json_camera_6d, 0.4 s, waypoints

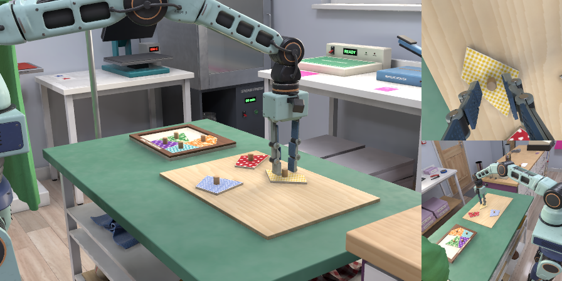R 183 60 1321, 3 96 28, -88 15 -45, 35. Base. Camera 477, -4 -96 -28
{"arm": {"position": [0.183, 0.060, 1.321], "rotation": [0.476, 0.230, -0.849, -0.879, 0.154, -0.451], "gripper": 0.035}, "base": [0.000, 0.000, 0.000]}

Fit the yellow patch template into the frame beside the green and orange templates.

{"arm": {"position": [0.184, 0.065, 1.322], "rotation": [0.476, 0.230, -0.849, -0.879, 0.156, -0.450], "gripper": 0.001}, "base": [0.000, 0.000, 0.000]}
